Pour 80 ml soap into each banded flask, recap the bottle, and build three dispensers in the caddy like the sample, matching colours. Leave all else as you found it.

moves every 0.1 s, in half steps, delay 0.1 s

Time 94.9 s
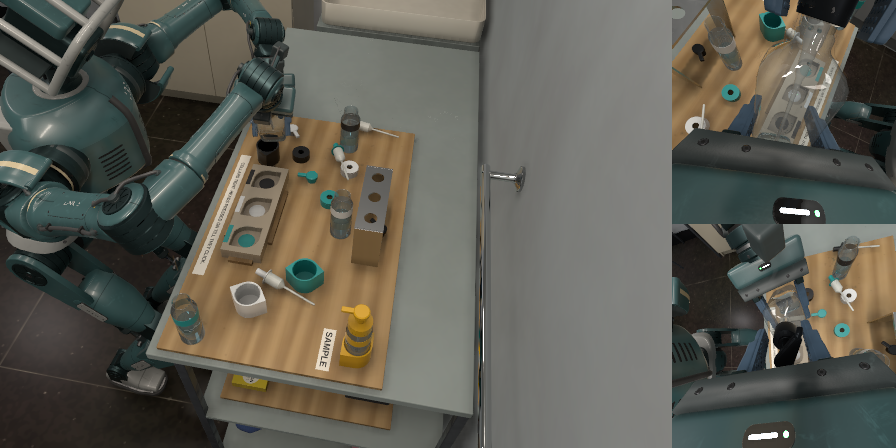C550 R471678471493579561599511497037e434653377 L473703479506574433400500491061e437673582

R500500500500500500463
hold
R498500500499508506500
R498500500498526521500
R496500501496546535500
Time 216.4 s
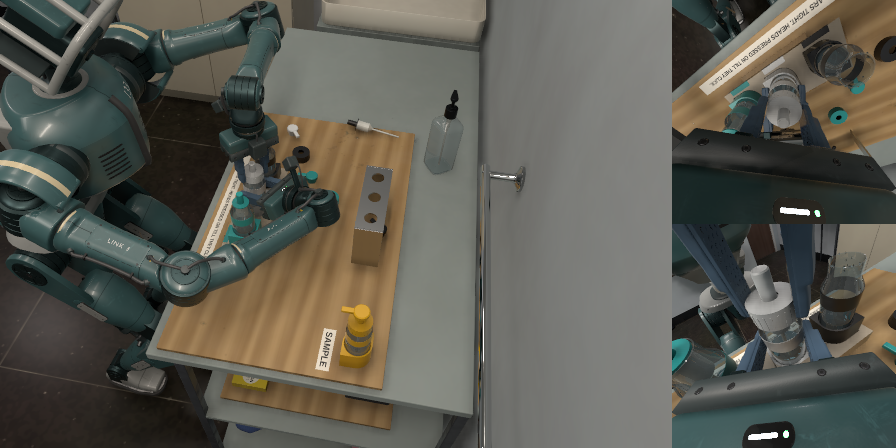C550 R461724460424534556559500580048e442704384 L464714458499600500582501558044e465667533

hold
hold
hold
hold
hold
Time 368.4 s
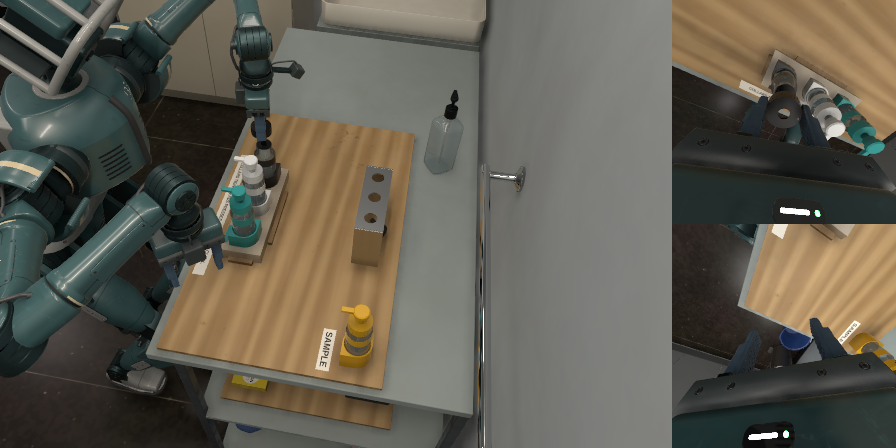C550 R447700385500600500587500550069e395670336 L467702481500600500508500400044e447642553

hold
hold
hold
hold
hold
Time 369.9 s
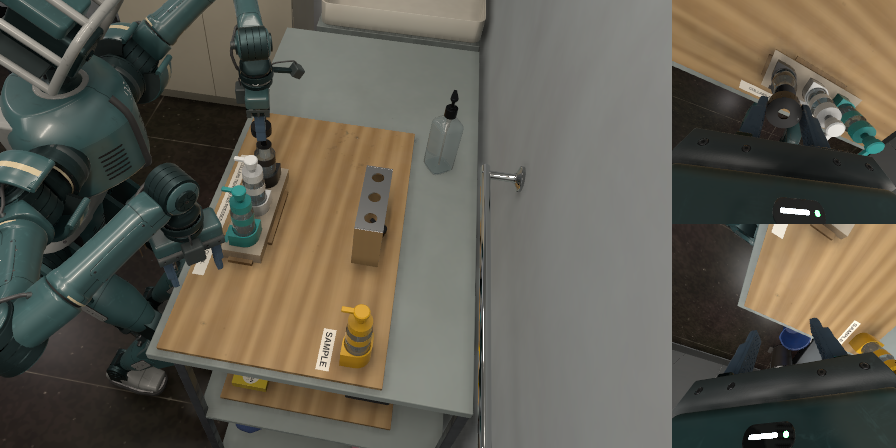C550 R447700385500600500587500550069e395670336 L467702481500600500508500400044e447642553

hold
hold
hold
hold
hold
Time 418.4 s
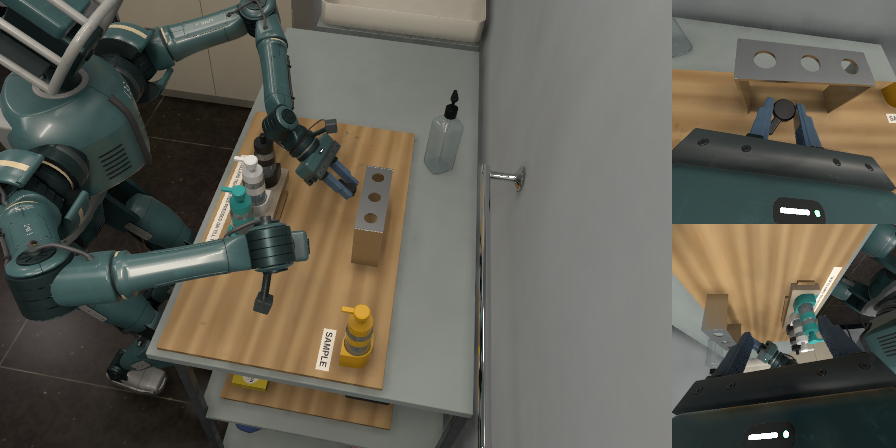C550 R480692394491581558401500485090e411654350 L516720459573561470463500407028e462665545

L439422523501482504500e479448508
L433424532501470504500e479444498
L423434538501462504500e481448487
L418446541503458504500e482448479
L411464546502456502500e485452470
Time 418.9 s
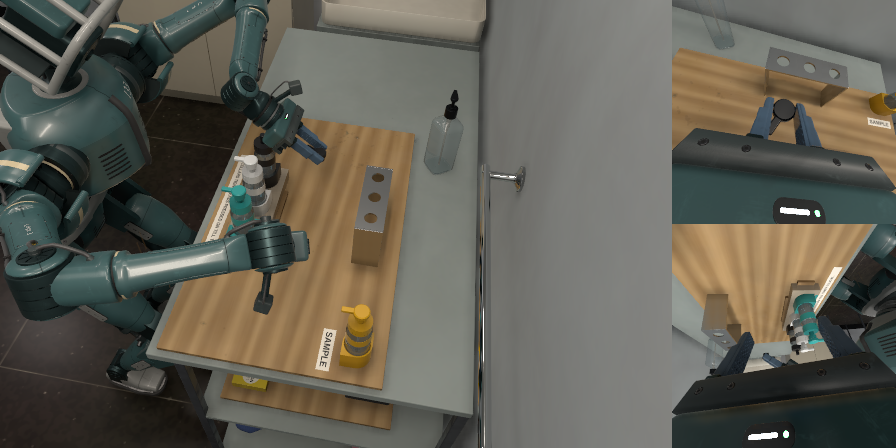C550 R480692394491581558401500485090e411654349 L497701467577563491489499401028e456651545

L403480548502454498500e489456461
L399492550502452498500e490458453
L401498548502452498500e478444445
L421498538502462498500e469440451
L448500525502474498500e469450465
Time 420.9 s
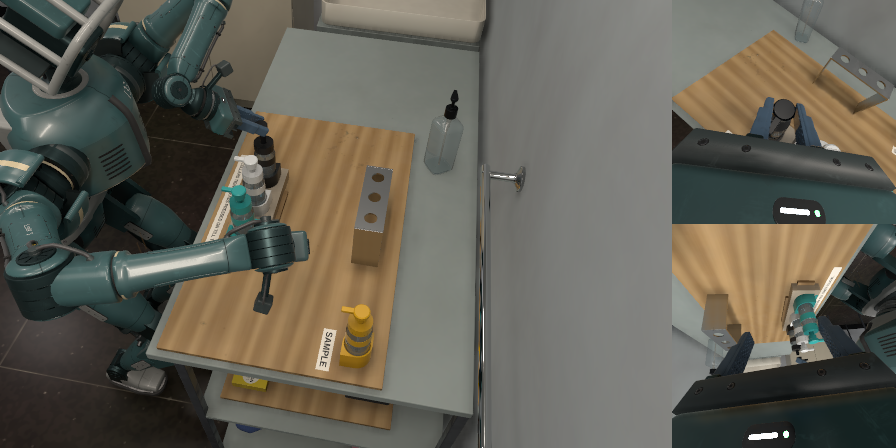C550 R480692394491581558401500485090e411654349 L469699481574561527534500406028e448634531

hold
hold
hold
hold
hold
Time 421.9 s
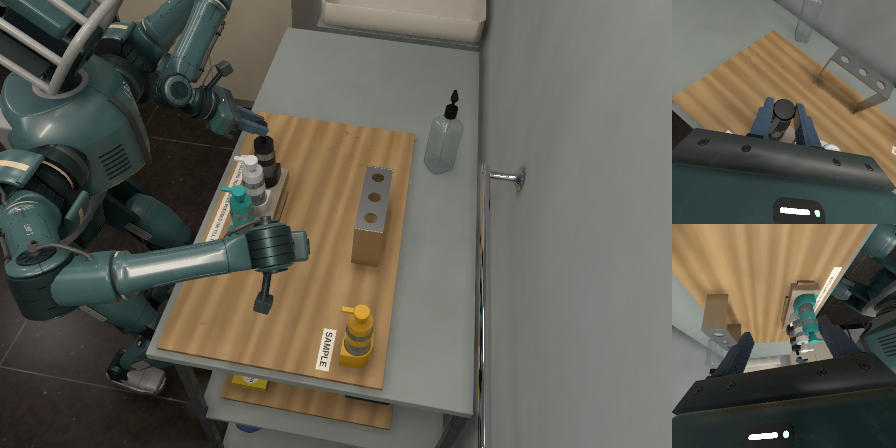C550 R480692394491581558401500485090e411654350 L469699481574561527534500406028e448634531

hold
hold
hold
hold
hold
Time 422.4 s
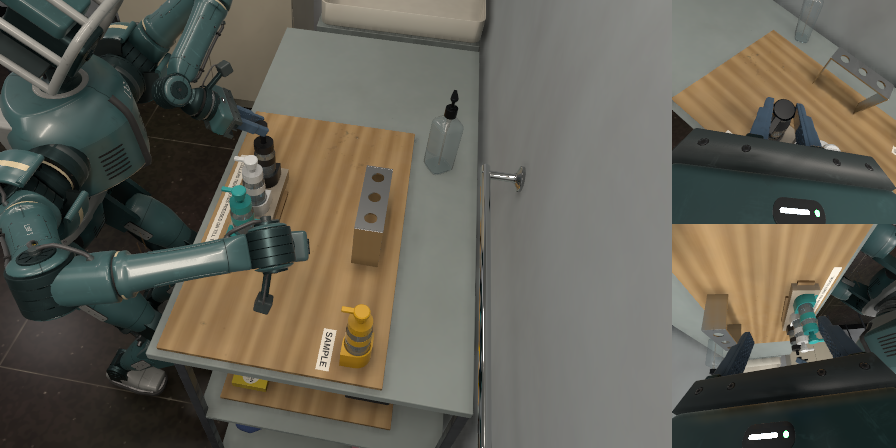C550 R480692394491581558401500485090e411654350 L469699481574561527534500406028e448634531

hold
hold
hold
hold
hold
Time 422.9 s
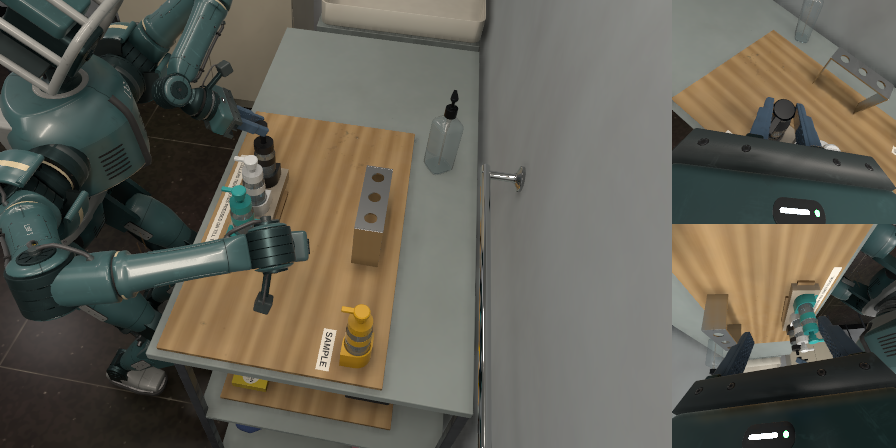C550 R480692394491581558401500485090e411654350 L469699481574561527534500406028e448634531

hold
hold
hold
hold
hold
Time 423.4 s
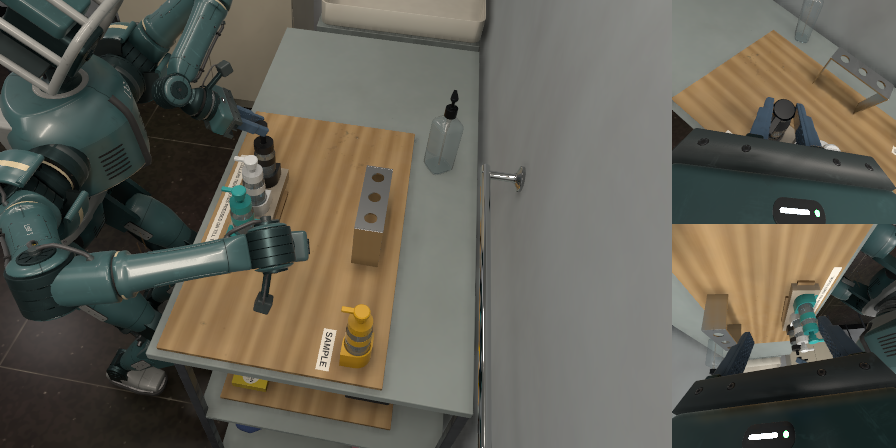C550 R480692394491581558401500485090e411654350 L469699481574561527534500406028e448634531

hold
hold
hold
hold
hold
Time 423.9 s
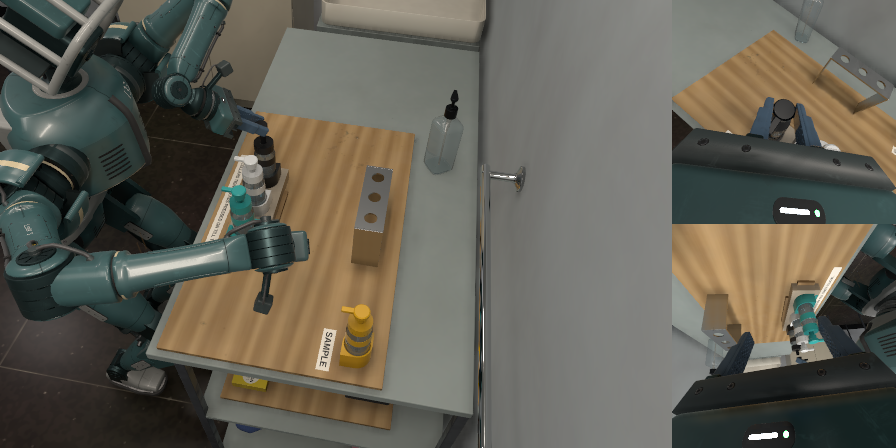C550 R480692394491581558401500485090e411654350 L469699481574561527534500406028e448634531

hold
hold
hold
hold
hold
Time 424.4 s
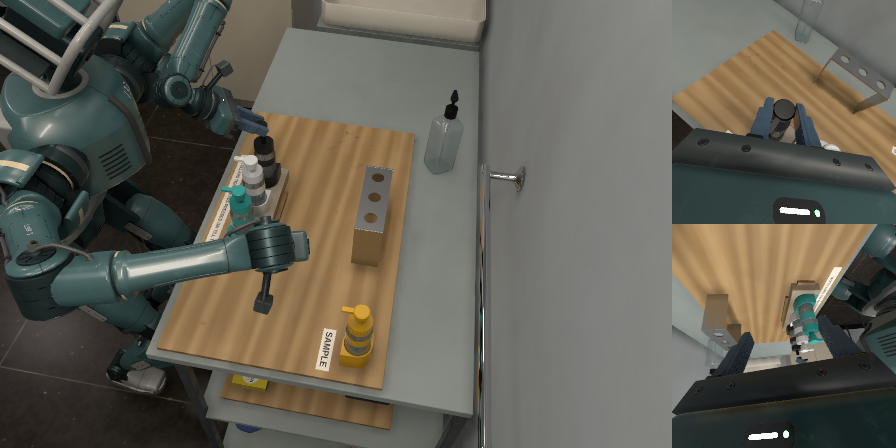C550 R480692394491581558401500485090e411654350 L469699481574561527534500406028e448634531

hold
hold
hold
hold
hold
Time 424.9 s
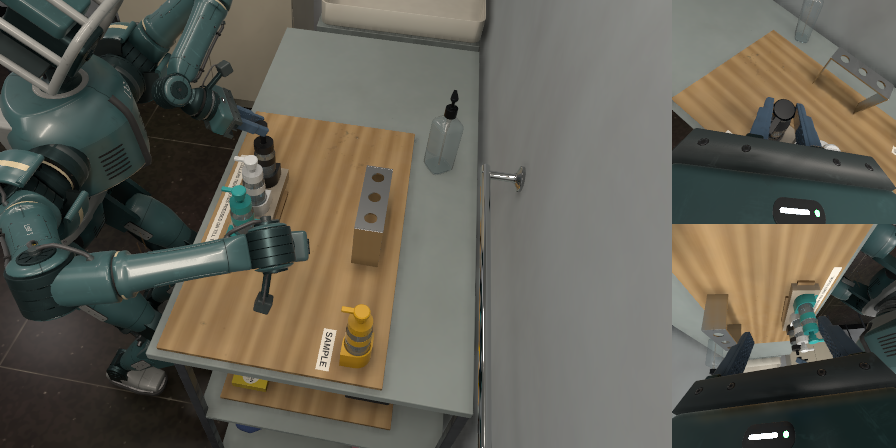C550 R480692394491581558401500485090e411654350 L469699481574561527534500406028e448634531

hold
hold
hold
hold
hold
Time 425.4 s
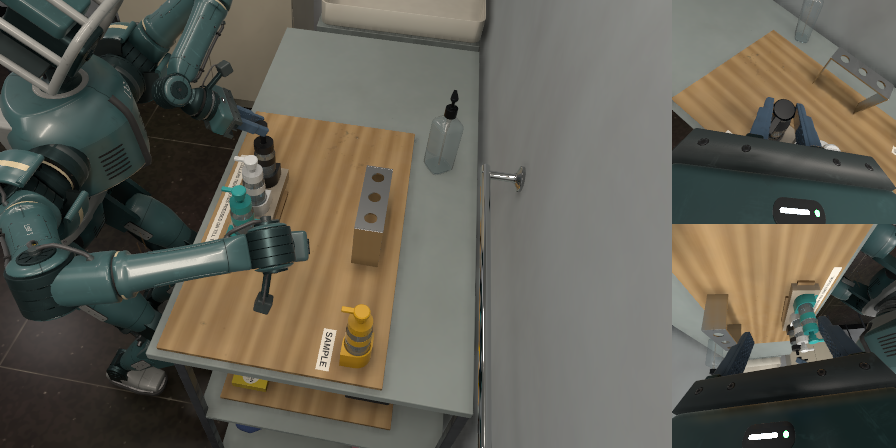C550 R480692394491581558401500485090e411654350 L469699481574561527534500406028e448634531

hold
hold
hold
hold
hold
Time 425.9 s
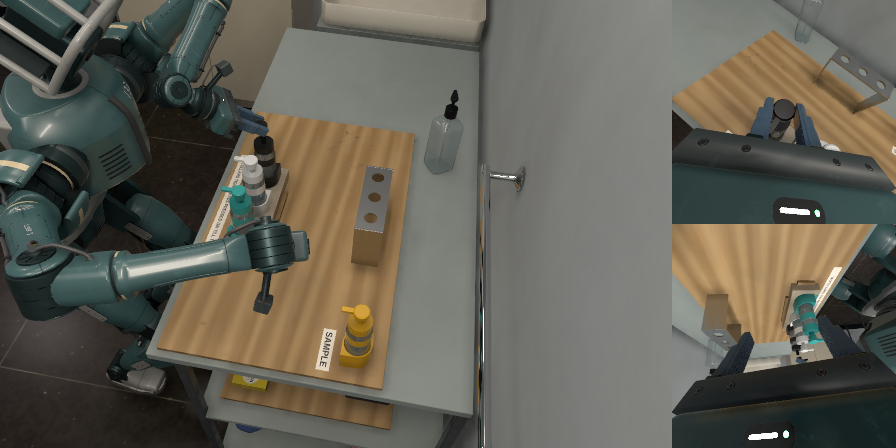C550 R480692394491581558401500485090e411654350 L469699481574561527534500406028e448634531

hold
hold
hold
hold
hold
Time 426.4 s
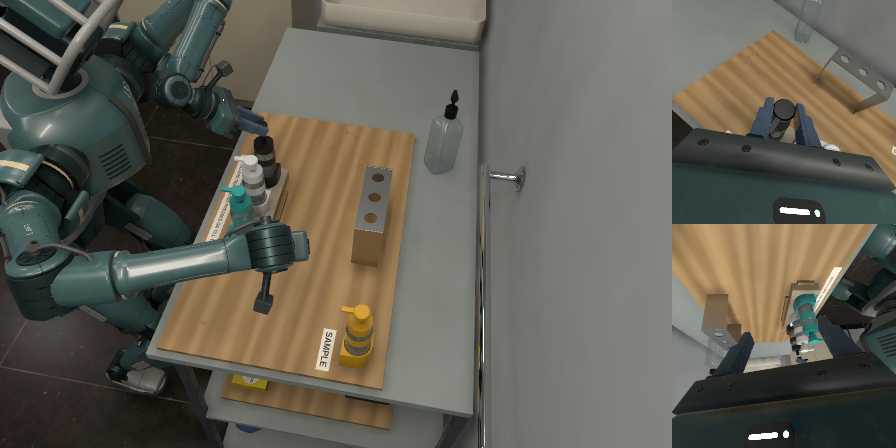C550 R480692394491581558401500485090e411654350 L469699481574561527534500406028e448634531

hold
hold
hold
hold
hold
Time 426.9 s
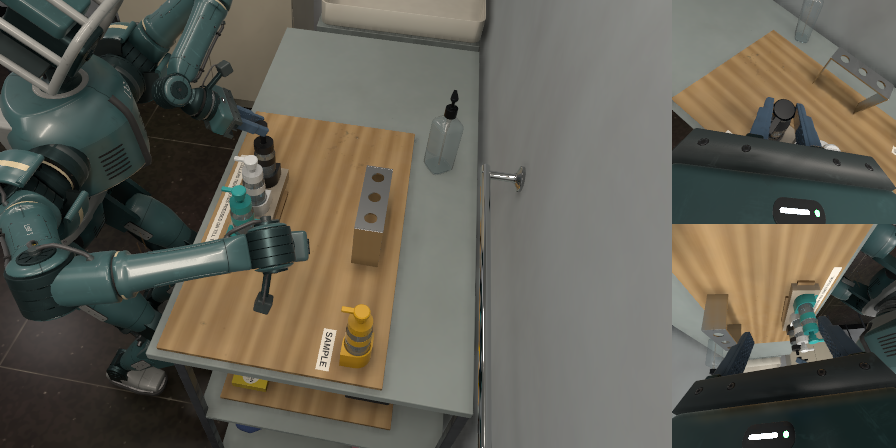C550 R480692394491581558401500485090e411654350 L469699481574561527534500406028e448634531

hold
hold
hold
hold
hold
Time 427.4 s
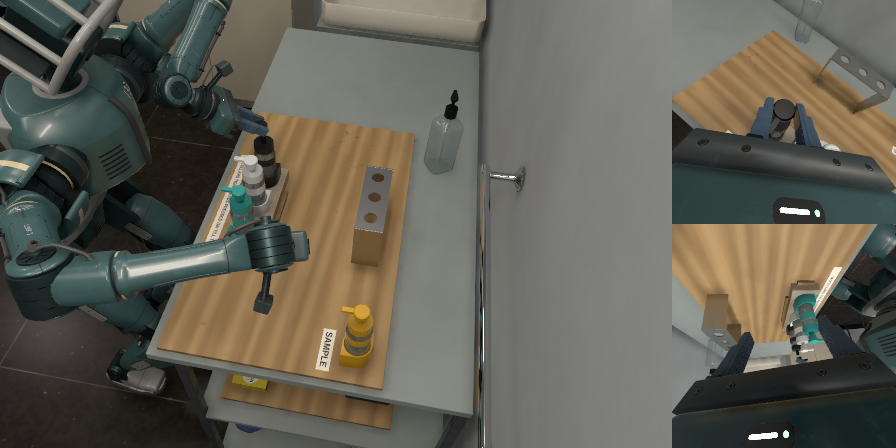C550 R480692394491581558401500485090e411654350 L469699481574561527534500406028e448634531

hold
hold
hold
hold
hold
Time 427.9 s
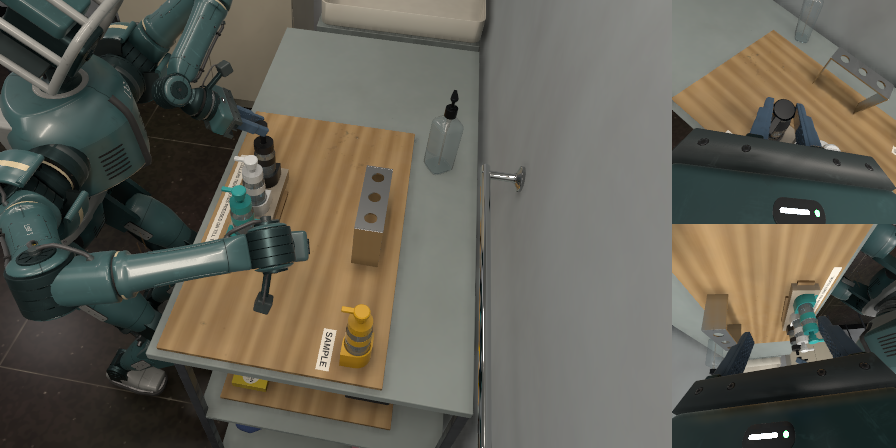C550 R480692394491581558401500485090e411654350 L469699481574561527534500406028e448634531

hold
hold
hold
hold
hold
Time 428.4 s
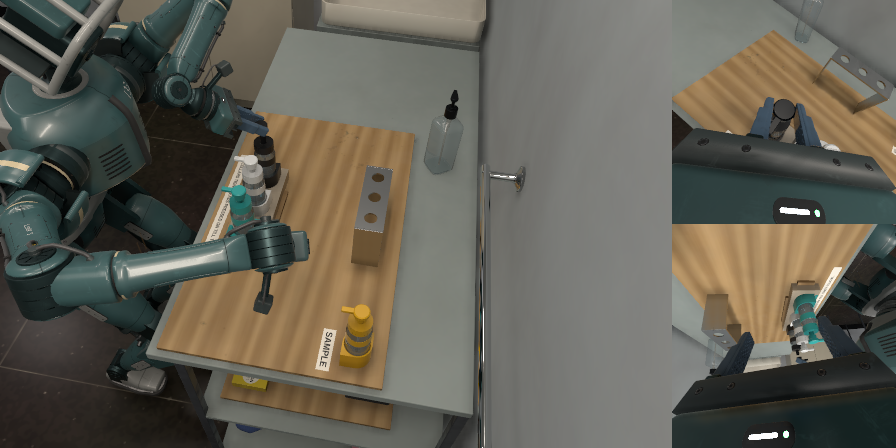C550 R480692394491581558401500485090e411654350 L469699481574561527534500406028e448634531

hold
hold
hold
hold
hold
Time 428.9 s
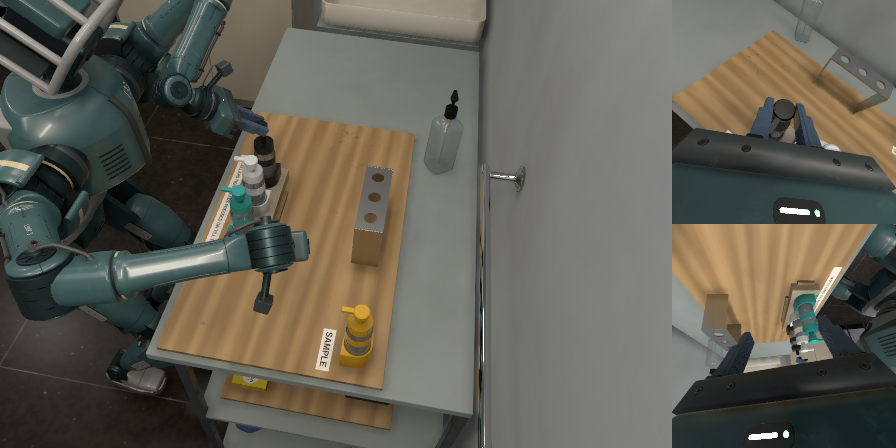C550 R480692394491581558401500485090e411654350 L469699481574561527534500406028e448634531

hold
hold
hold
hold
hold
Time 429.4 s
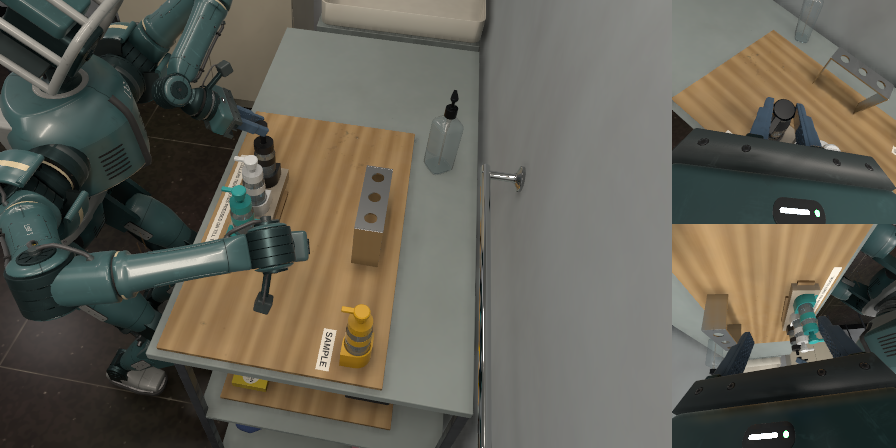C550 R480692394491581558401500485090e411654350 L469699481574561527534500406028e448634531

hold
hold
hold
hold
hold
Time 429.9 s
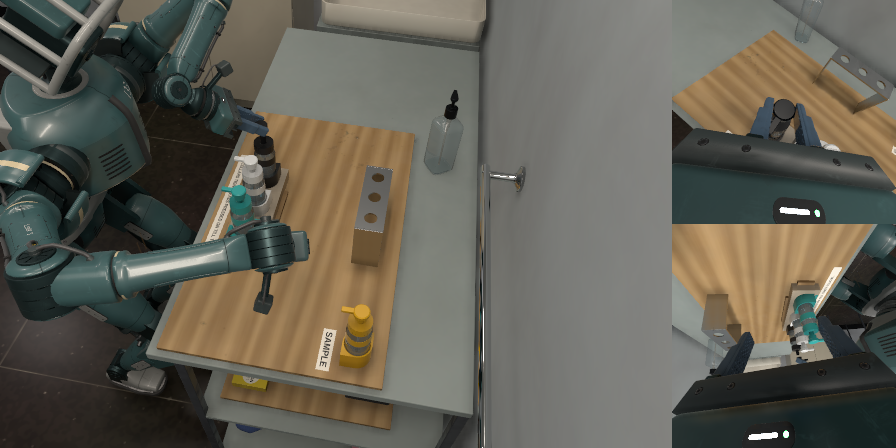C550 R480692394491581558401500485090e411654350 L469699481574561527534500406028e448634531

hold
hold
hold
hold
hold
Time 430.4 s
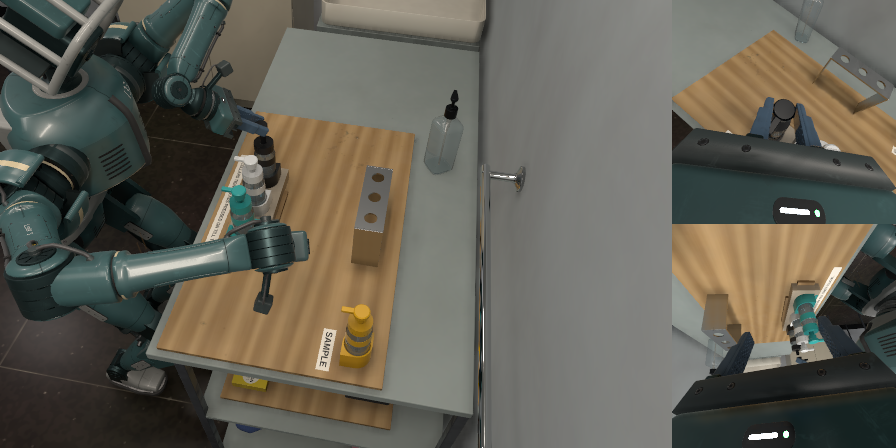C550 R480692394491581558401500485090e411654350 L469699481574561527534500406028e448634531

hold
hold
hold
hold
hold
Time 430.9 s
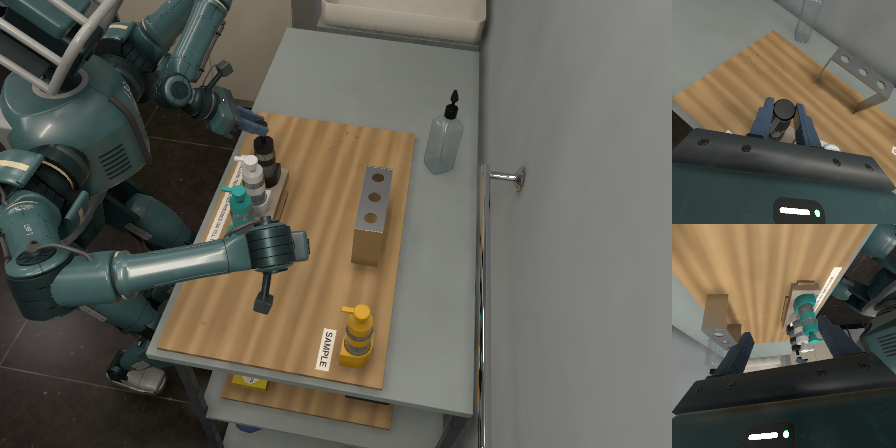C550 R480692394491581558401500485090e411654350 L469699481574561527534500406028e448634531

hold
hold
hold
hold
hold
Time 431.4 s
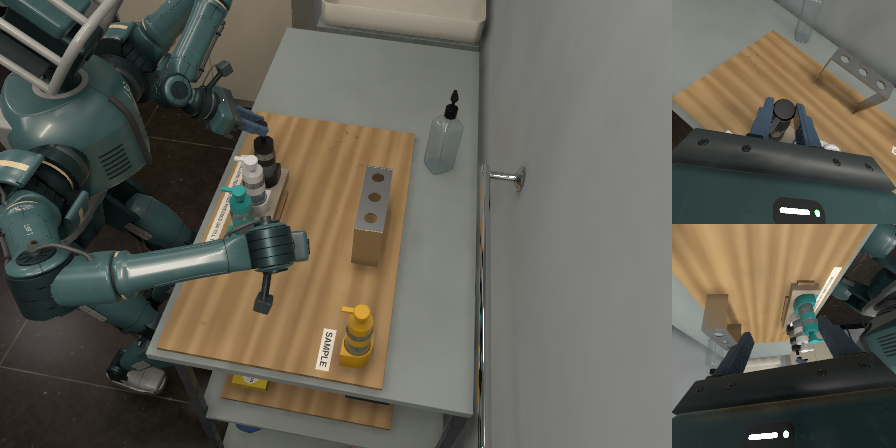C550 R480692394491581558401500485090e411654350 L469699481574561527534500406028e448634531

hold
hold
hold
hold
hold
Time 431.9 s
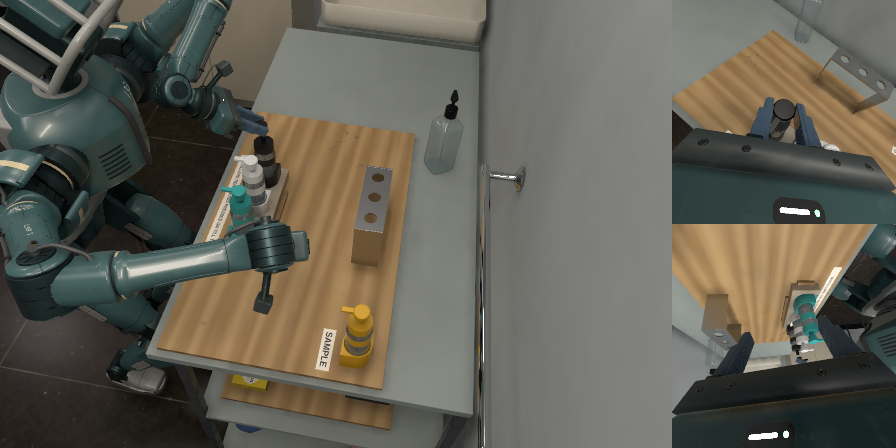C550 R480692394491581558401500485090e411654350 L469699481574561527534500406028e448634531

hold
hold
hold
hold
hold
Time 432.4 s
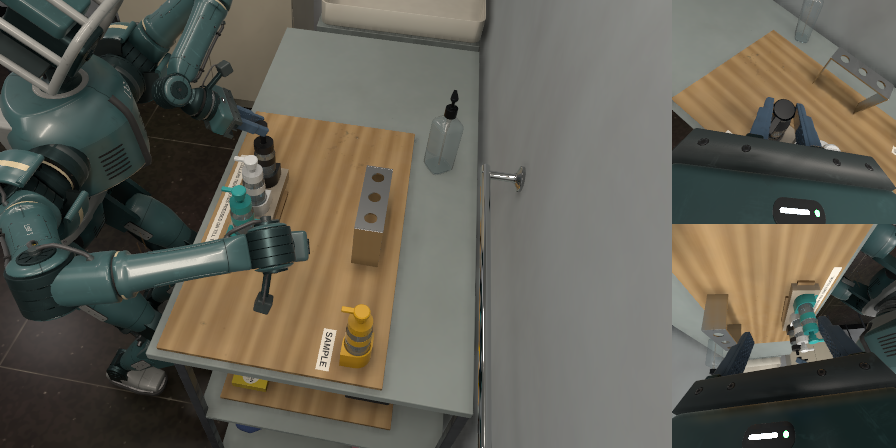C550 R480692394491581558401500485090e411654350 L469699481574561527534500406028e448634531

L502504502500504500500e497496505
L502510502500508500500e493494507
L500516502500508502500e493492505
L502520502500508502500e494494501
L502520502
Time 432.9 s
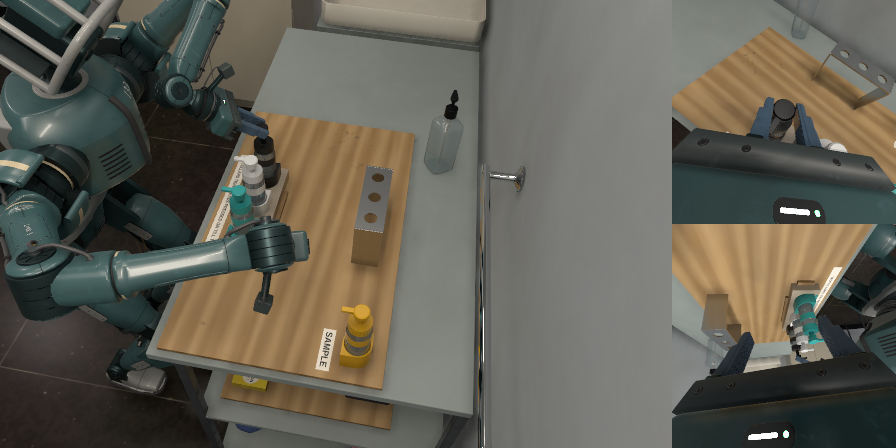C550 R480692394491581558401500485090e411654349 L469702481575562522528500404028e447632532

L500518500
L500520500500500500500
L500520502
L500508502
L500502502
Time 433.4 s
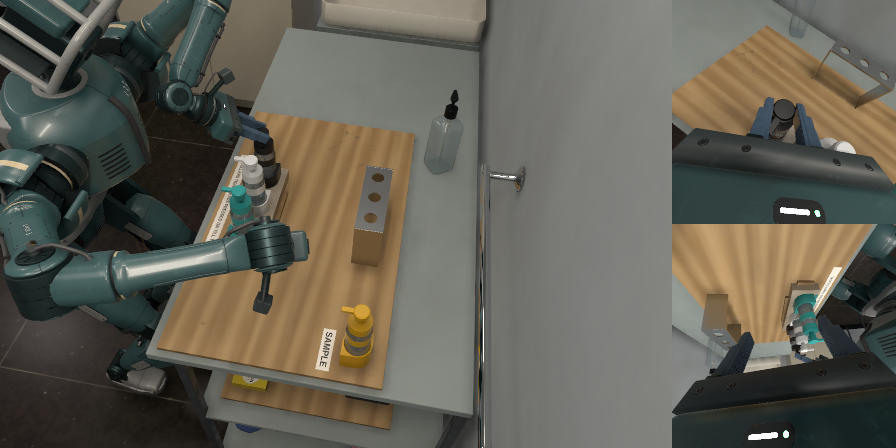C550 R479692394491581558401500485090e411654349 L469704481576561522528500404028e448633531

L502496500
L500492500
R500498500 L500490500
L500494500
hold
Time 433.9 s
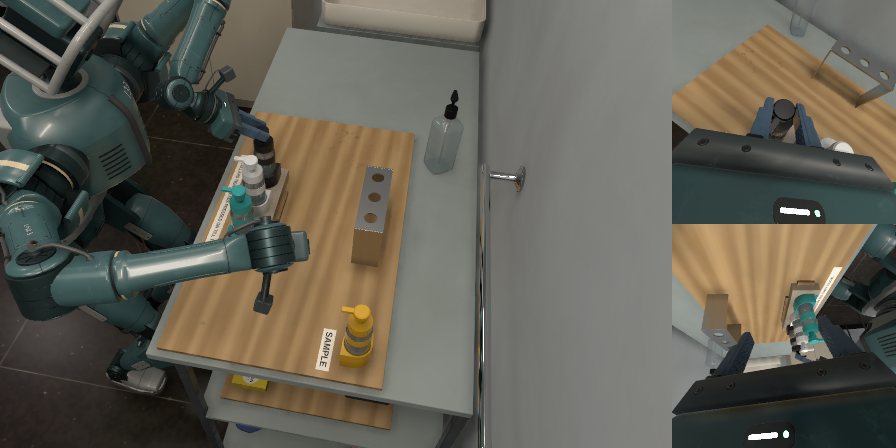C550 R480692394491581558401500485090e411654349 L469703481575562522528500404028e447633532

hold
hold
hold
hold
hold
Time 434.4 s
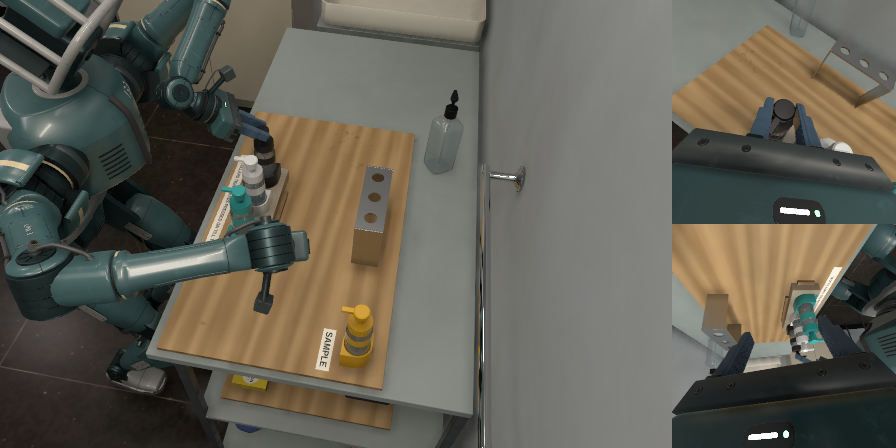C550 R480692394491581558401500485090e411654350 L469703481576562522528500404028e447633532

hold
hold
hold
hold
hold
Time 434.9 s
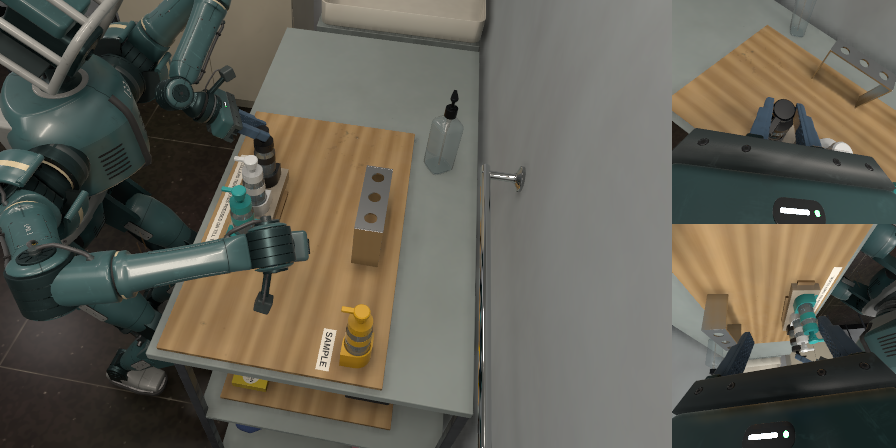C550 R480692394491581558401500485090e411654350 L469703481576562522528500404028e447633532

hold
hold
hold
hold
hold
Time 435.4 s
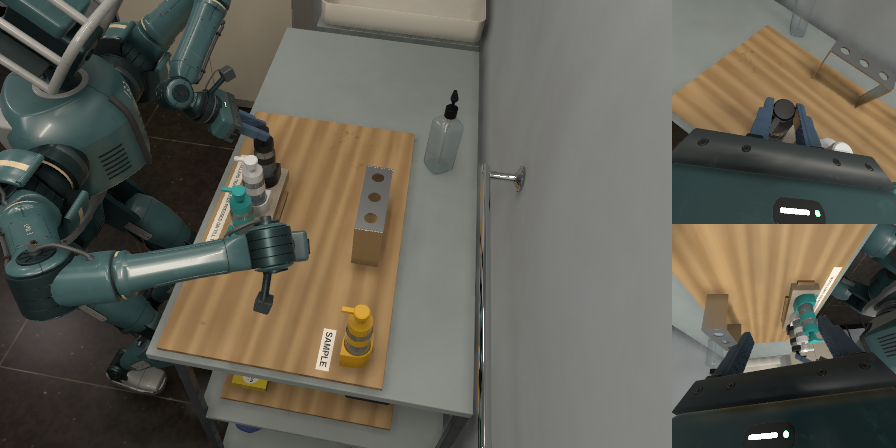C550 R480692394491581558401500485090e411654349 L469703481576562522528500404028e447633532

hold
hold
hold
hold
hold
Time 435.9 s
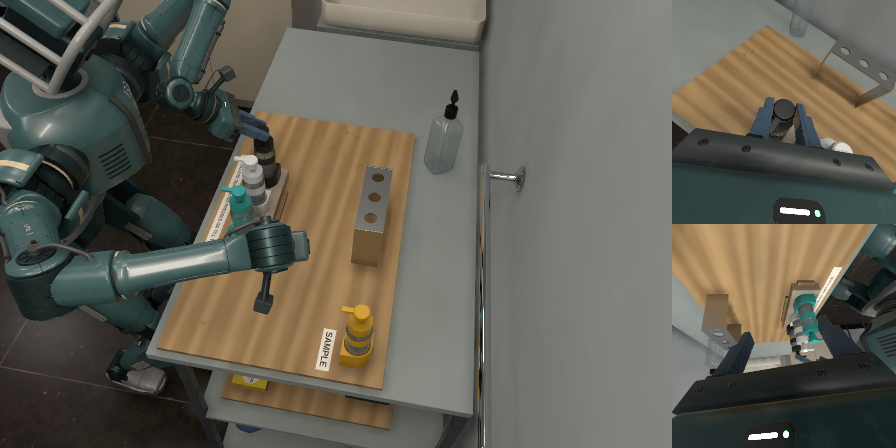C550 R480692394491581558401500485090e411654349 L469703481576562522528500404028e447633532

hold
hold
hold
hold
hold
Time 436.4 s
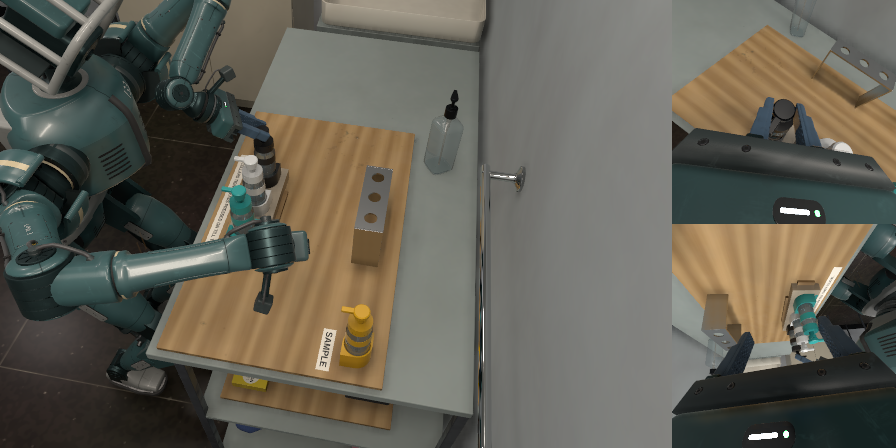C550 R480692394491581558401500485090e411654349 L469703481576562522528500404028e447633532

hold
hold
hold
hold
hold
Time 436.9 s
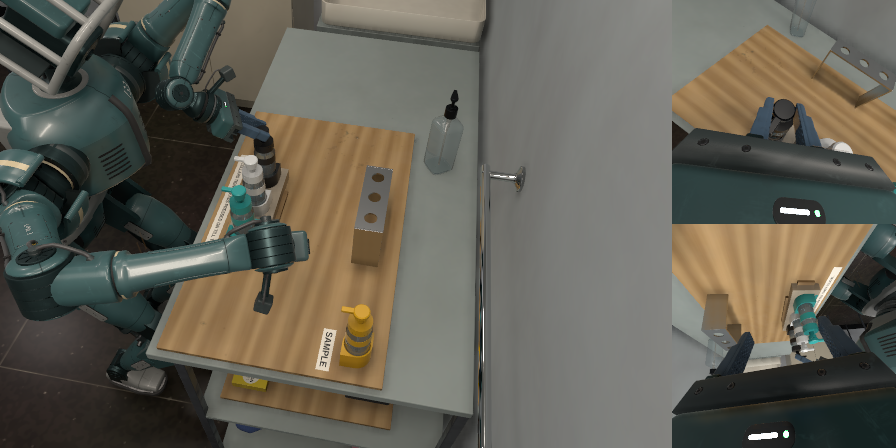C550 R480692394491581558401500485090e411654349 L469703481576562522528500404028e447633532

hold
hold
hold
hold
hold
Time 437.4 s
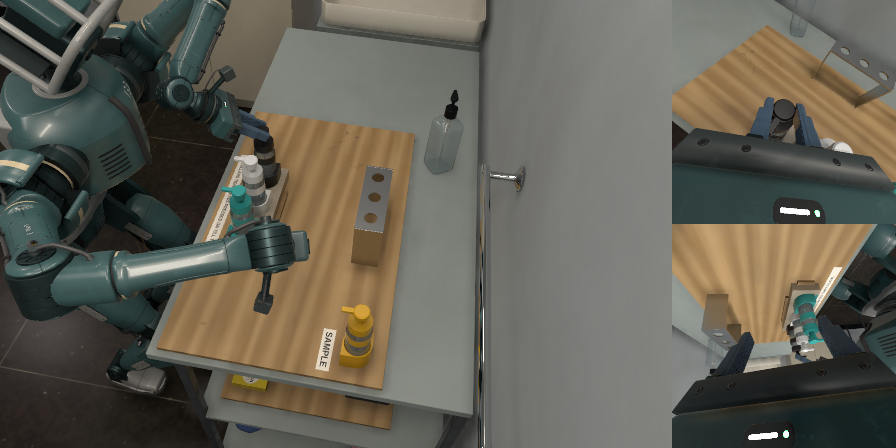C550 R480692394491581558401500485090e411654349 L469703481576562522528500404028e447633532

hold
hold
hold
hold
hold
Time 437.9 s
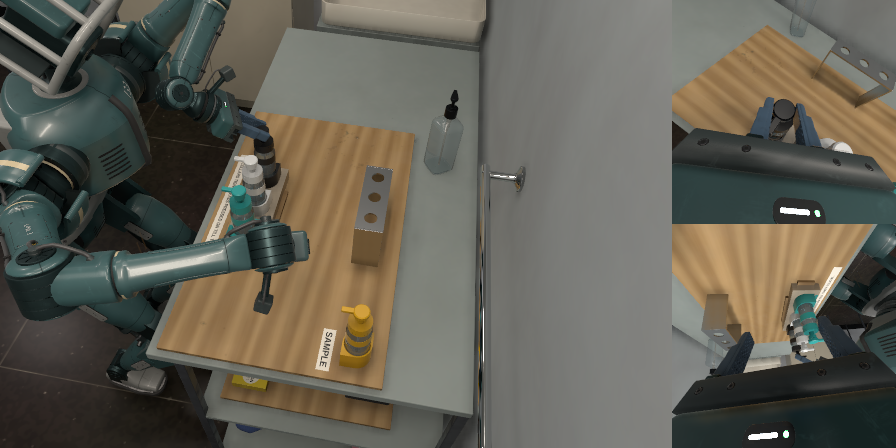C550 R480692394491581558401500485090e411654349 L469703481576562522528500404028e447633532

hold
hold
hold
hold
hold
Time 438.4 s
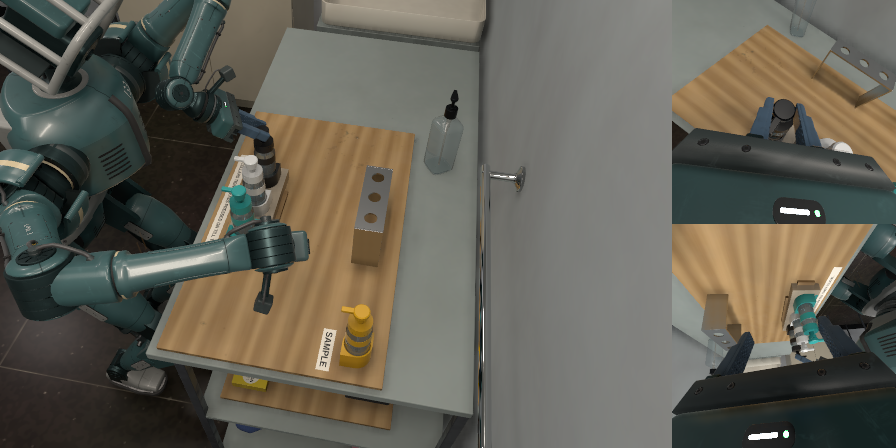C550 R480692394491581558401500485090e411654349 L469703481576562522528500404028e447633532

hold
hold
hold
hold
hold
